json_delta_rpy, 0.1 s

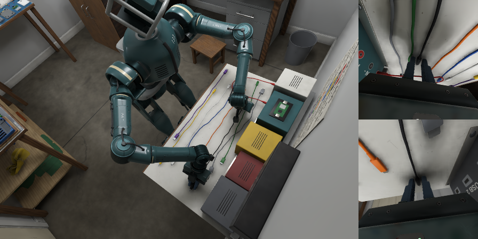R 487 -375 15, 2 -46 -89, 100 5 0, 19. L 480 116 15, 0 46 -89, -100 -2 0, 17. Base. Camera 671 -477 982, -40 31 -86, 80 59 -15

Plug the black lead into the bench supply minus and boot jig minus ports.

{"left": {"position": {"x": -0.2, "y": -0.5, "z": -0.1}, "grip": 0.15}}
